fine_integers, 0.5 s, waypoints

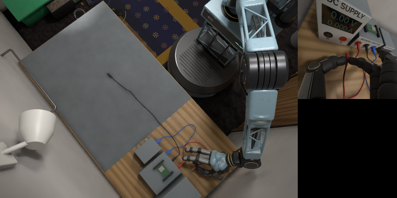R 735 457 59, 70 -32 -64, -6 -92 40, 3, tips 0 -15 159, 30 94 176, 0 12 161, -30 94 176. Camera 831 188 1207, -13 -14 -98, -74 67 0
73464,45684,5923,25272,1391,10491,347,0,-1485,15917,3034,9399,17616,0,1191,16088,-3034,9435,17627

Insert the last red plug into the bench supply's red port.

75205,46730,4760,25306,1891,10528,0,0,615,14417,3034,8999,17815,0,-2009,13588,-3034,9035,17826
